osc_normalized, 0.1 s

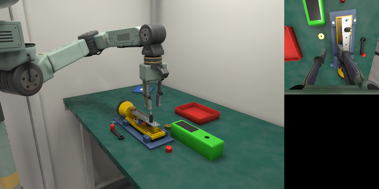R 558 -298 101, 1 -1 -100, -92 40 -1, 31. Base. Camera -29 -739 376, 73 61 -31, 64 -77 -2

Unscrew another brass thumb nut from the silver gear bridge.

[-0.046, 0.111, 0.060, 0.001, -0.008, -0.068, 0.48, 0.000, 0.000, 0.000]
